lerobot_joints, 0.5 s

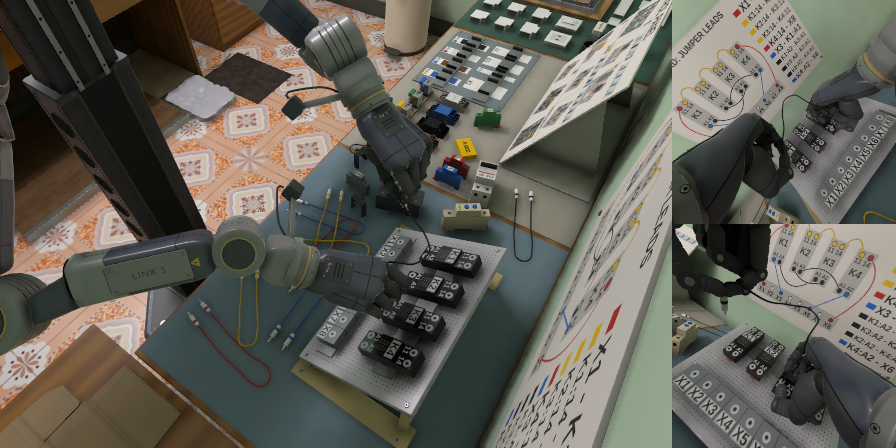R joints 39 50 -89 88 15 -33 55, 596 -21 118, 32 35 -88, 88 24 41, 10, tips 18 29 107, 18 65 108, 7 43 74, -10 40 65, -21 39 59. L joints 35 42 -62 106 22 -71 19, 553 84 202, 29 -5 -96, -88 37 -29, 0, tips 18 -39 106, 19 -50 108, 7 -45 63, -10 -43 56, -22 -42 51. Torso joints 614. Base. Camera 746 -315 734, -37 46 -80, 82 58 -5
{"right_j1.pos": 38.7, "right_j2.pos": 50.4, "right_j3.pos": -88.7, "right_j4.pos": 88.0, "right_j5.pos": 15.4, "right_j6.pos": -33.3, "right_j7.pos": 55.0, "right_grip.pos": 11, "right_thumb_x.pos": 17.8, "right_thumb_y.pos": 29.0, "right_thumb_z.pos": 106.6, "right_index_x.pos": 17.5, "right_index_y.pos": 64.8, "right_index_z.pos": 107.6, "right_middle_x.pos": 6.5, "right_middle_y.pos": 43.4, "right_middle_z.pos": 73.7, "right_ring_x.pos": -9.5, "right_ring_y.pos": 40.3, "right_ring_z.pos": 64.7, "right_little_x.pos": -21.4, "right_little_y.pos": 38.9, "right_little_z.pos": 59.3, "left_j1.pos": 35.3, "left_j2.pos": 42.4, "left_j3.pos": -62.1, "left_j4.pos": 106.5, "left_j5.pos": 21.5, "left_j6.pos": -71.4, "left_j7.pos": 19.2, "left_grip.pos": 0, "left_thumb_x.pos": 18.1, "left_thumb_y.pos": -38.7, "left_thumb_z.pos": 106.3, "left_index_x.pos": 19.3, "left_index_y.pos": -50.3, "left_index_z.pos": 107.6, "left_middle_x.pos": 6.6, "left_middle_y.pos": -44.7, "left_middle_z.pos": 62.8, "left_ring_x.pos": -10.0, "left_ring_y.pos": -43.1, "left_ring_z.pos": 55.8, "left_little_x.pos": -21.8, "left_little_y.pos": -41.6, "left_little_z.pos": 51.1, "t1.pos": 613.7, "forward.pos": 0.0, "left.pos": 0.0, "turn_left.pos": 0.0}

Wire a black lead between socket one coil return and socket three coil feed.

{"right_j1.pos": 38.2, "right_j2.pos": 50.1, "right_j3.pos": -88.6, "right_j4.pos": 86.5, "right_j5.pos": 15.3, "right_j6.pos": -32.3, "right_j7.pos": 54.8, "right_grip.pos": 10, "right_thumb_x.pos": 17.8, "right_thumb_y.pos": 28.2, "right_thumb_z.pos": 107.2, "right_index_x.pos": 17.2, "right_index_y.pos": 64.5, "right_index_z.pos": 107.5, "right_middle_x.pos": 6.5, "right_middle_y.pos": 43.5, "right_middle_z.pos": 73.8, "right_ring_x.pos": -9.5, "right_ring_y.pos": 40.3, "right_ring_z.pos": 66.1, "right_little_x.pos": -20.7, "right_little_y.pos": 38.6, "right_little_z.pos": 58.5, "left_j1.pos": 35.3, "left_j2.pos": 42.4, "left_j3.pos": -62.1, "left_j4.pos": 106.5, "left_j5.pos": 21.5, "left_j6.pos": -71.4, "left_j7.pos": 19.2, "left_grip.pos": 0, "left_thumb_x.pos": 18.8, "left_thumb_y.pos": -48.5, "left_thumb_z.pos": 100.8, "left_index_x.pos": 21.4, "left_index_y.pos": -41.2, "left_index_z.pos": 101.4, "left_middle_x.pos": 6.6, "left_middle_y.pos": -44.7, "left_middle_z.pos": 62.7, "left_ring_x.pos": -10.1, "left_ring_y.pos": -43.4, "left_ring_z.pos": 55.7, "left_little_x.pos": -21.4, "left_little_y.pos": -41.6, "left_little_z.pos": 51.0, "t1.pos": 613.7, "forward.pos": 0.1, "left.pos": 0.0, "turn_left.pos": 0.0}
